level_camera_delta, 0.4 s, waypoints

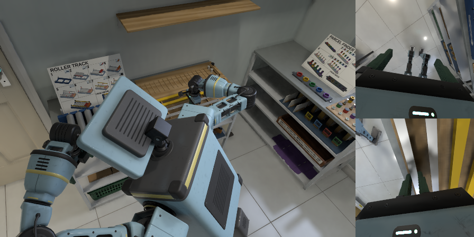R 167 1086 1052, 1 100 0, -45 0 89, 17. L -309 815 445, 0 100 0, 31 0 95, 110. Base. Camera 1880, 5 75 66, 100 -7 0

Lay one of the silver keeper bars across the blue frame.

R489451496500500501491 L500500500
